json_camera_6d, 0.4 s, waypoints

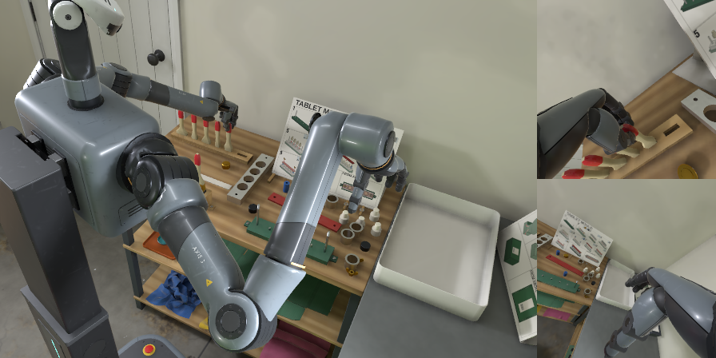R 203 27 939, -7 76 65, 66 -45 60, 96, tips 17 -13 122, 29 106 123, 6 107 125, -18 107 121. L -152 -204 1802, -7 76 65, -45 56 -70, 7, tips 17 -33 123, 24 -57 124, 6 -56 124, -13 -40 64. Base. Camera 1161, 7 -76 -65
{"right": {"position": [0.203, 0.027, 0.939], "rotation": [-0.746, -0.471, 0.472, 0.663, -0.452, 0.597], "gripper": 0.096, "thumb": [0.017, -0.013, 0.122], "index": [0.029, 0.106, 0.123], "middle": [0.006, 0.107, 0.125], "ring": [-0.018, 0.107, 0.121]}, "left": {"position": [-0.152, -0.204, 1.802], "rotation": [0.892, 0.336, -0.302, -0.447, 0.560, -0.697], "gripper": 0.007, "thumb": [0.017, -0.033, 0.123], "index": [0.024, -0.057, 0.124], "middle": [0.006, -0.056, 0.124], "ring": [-0.013, -0.040, 0.064]}, "base": [0.000, 0.000, 0.000]}

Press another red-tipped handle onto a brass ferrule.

{"right": {"position": [0.204, 0.027, 0.939], "rotation": [-0.746, -0.470, 0.472, 0.663, -0.453, 0.596], "gripper": 0.096, "thumb": [0.017, -0.013, 0.122], "index": [0.029, 0.106, 0.124], "middle": [0.006, 0.107, 0.125], "ring": [-0.018, 0.107, 0.121]}, "left": {"position": [-0.198, -0.231, 1.752], "rotation": [0.885, 0.345, -0.313, -0.461, 0.556, -0.691], "gripper": 0.000, "thumb": [0.023, -0.071, 0.103], "index": [0.022, -0.036, 0.114], "middle": [0.006, -0.037, 0.113], "ring": [-0.013, -0.040, 0.059]}, "base": [0.000, 0.000, -0.001]}
